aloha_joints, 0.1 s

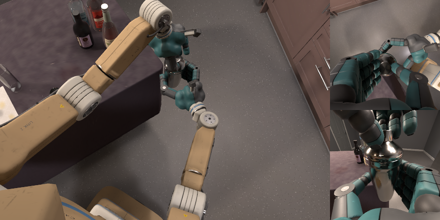R joints 42 -3 35 91 -43 -10, 728 92 193, 53 82 -21, 84 -55 0, 69, tips 0 -51 180, 43 44 184, 14 45 184, -14 44 184, -43 44 184. L joints 60 8 55 -157 98 -132, 728 103 314, 20 -21 -96, -84 -53 -6, 30, tips 0 31 180, 43 -24 183, 14 -24 183, -14 -24 183, -43 -24 183. Torso joints 747. Camera 202 -123 1225, 33 15 -93, 52 -85 5
[1.054, 0.134, 0.964, -2.749, 1.707, -2.303, 0.19, 0.000, 0.031, 0.180, 0.043, -0.024, 0.183, 0.014, -0.024, 0.183, -0.014, -0.024, 0.183, -0.043, -0.024, 0.183, 0.729, -0.050, 0.606, 1.592, -0.750, -0.183, 0.44, 0.000, -0.051, 0.180, 0.043, 0.044, 0.184, 0.014, 0.045, 0.184, -0.014, 0.044, 0.184, -0.043, 0.044, 0.184, 0.747]

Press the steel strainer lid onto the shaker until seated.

[1.048, 0.132, 0.959, -2.749, 1.700, -2.305, 0.10, 0.000, 0.022, 0.177, 0.043, -0.021, 0.182, 0.014, -0.021, 0.182, -0.014, -0.021, 0.182, -0.043, -0.021, 0.182, 0.728, -0.050, 0.609, 1.595, -0.752, -0.186, 0.35, 0.000, -0.027, 0.176, 0.043, 0.034, 0.182, 0.014, 0.034, 0.182, -0.014, 0.033, 0.181, -0.043, 0.034, 0.182, 0.747]
